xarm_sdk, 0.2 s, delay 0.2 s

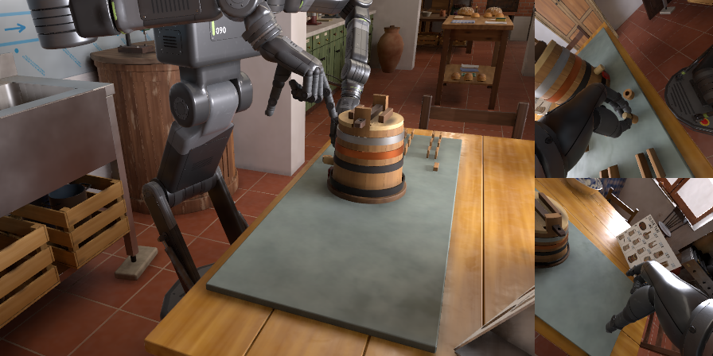R 494 -239 1092, 1 1 -100, 87 49 1, 72, tips 15 -12 123, 15 106 124, 6 44 74, -10 40 66, -21 39 60. L 275 234 851, 0 0 -100, -30 95 0, 7, tips 15 -36 124, 24 -58 125, 6 -58 124, -10 -40 64, -21 -40 58. Base. Camera 982 -869 1315, -62 67 -41, 74 67 -2
right.set_servo_cartesian([493.6, -239.0, 1092.2, 179.5, -0.1, 119.5])
right.set_gripper_position(636)
right.move_thumb(14.8, -12.2, 123.0)
right.move_index(15.0, 105.6, 123.6)
right.move_middle(6.1, 43.7, 74.0)
right.move_ring(-9.7, 39.8, 65.9)
right.move_little(-21.4, 38.9, 59.5)
left.set_servo_cartesian([274.9, 233.7, 851.0, 179.9, 0.0, -162.3])
left.set_gripper_position(62)
left.move_thumb(15.0, -35.6, 123.8)
left.move_index(23.8, -57.5, 125.2)
left.move_middle(6.1, -57.7, 124.2)
left.move_ring(-9.7, -39.9, 64.5)
left.move_little(-21.1, -39.6, 58.1)
base.move(0.0, 0.0, 0.0)

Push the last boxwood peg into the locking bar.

right.set_gripper_position(631)
right.move_thumb(14.9, -12.2, 123.2)
right.move_index(15.1, 105.2, 123.4)
right.move_middle(6.1, 43.9, 73.8)
right.move_ring(-9.8, 39.7, 65.9)
right.move_little(-21.2, 38.8, 59.6)
left.set_servo_cartesian([275.4, 233.7, 851.0, 179.9, 0.0, -162.3])
left.set_gripper_position(0)
left.move_thumb(16.0, -40.5, 122.2)
left.move_index(22.7, -53.2, 123.9)
left.move_middle(6.1, -55.3, 123.8)
left.move_ring(-9.7, -39.8, 59.4)
left.move_little(-20.3, -40.6, 54.2)
base.move(0.0, 0.2, 0.0)
